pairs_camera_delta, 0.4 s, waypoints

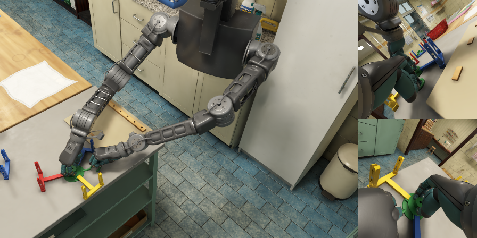R -423 208 1314, -9 69 72, -51 59 -63, 18, tips 2 31 121, 23 58 123, 7 70 123, -10 43 56. L -349 197 1357, -50 72 49, 84 26 48, 0, tips 21 -44 80, 18 -42 122, 6 -44 75, -10 -40 67. Base. Camera 1149, 8 -69 -72

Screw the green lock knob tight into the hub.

R: position x=+3 y=+13 z=+28 rotation rx=+0.3 ry=+8.7 rz=+8.4 grip=-16 thumb thumb_x=+14 thumb_y=+7 thumb_z=+0 index index_x=+0 index_y=+2 index_z=+1 middle middle_x=-1 middle_y=-2 middle_z=+1 ring ring_x=+0 ring_y=+0 ring_z=+0 | L: position x=+5 y=+4 z=+8 rotation rx=+0.0 ry=+0.3 rz=-0.4 thumb thumb_x=+0 thumb_y=+0 thumb_z=+0 index index_x=+2 index_y=+8 index_z=-4 middle middle_x=+0 middle_y=+0 middle_z=+0 ring ring_x=+0 ring_y=+0 ring_z=+0 | base forward=+0 left=+0 turn_left=+0.0
